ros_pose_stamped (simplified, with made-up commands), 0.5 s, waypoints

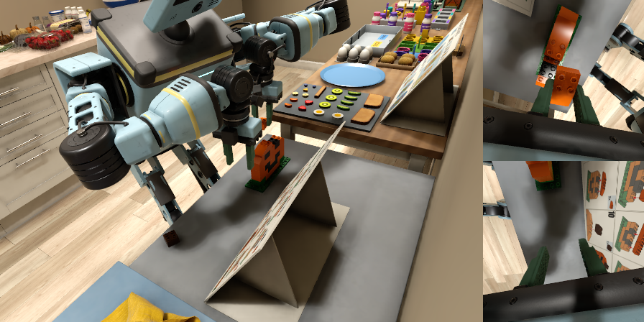R 433 -69 173, 0 0 -100, 94 34 0, 48. L 329 123 173, -1 -1 -100, -92 -40 1, 31. Base. Camera 945 -500 652, -62 53 -58, 69 72 -8
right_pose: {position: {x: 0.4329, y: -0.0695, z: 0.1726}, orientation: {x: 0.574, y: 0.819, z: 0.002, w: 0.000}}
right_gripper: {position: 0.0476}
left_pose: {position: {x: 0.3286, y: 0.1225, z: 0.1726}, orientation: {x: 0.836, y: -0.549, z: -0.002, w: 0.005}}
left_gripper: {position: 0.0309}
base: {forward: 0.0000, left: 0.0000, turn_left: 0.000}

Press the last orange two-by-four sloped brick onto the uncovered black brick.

right_pose: {position: {x: 0.3937, y: -0.1978, z: 0.1126}, orientation: {x: 0.713, y: 0.701, z: 0.004, w: -0.003}}
left_pose: {position: {x: 0.3551, y: 0.1359, z: 0.1486}, orientation: {x: 0.790, y: -0.613, z: -0.004, w: 0.002}}
left_gripper: {position: 0.0000}
base: {forward: 0.0003, left: -0.0003, turn_left: 0.000}
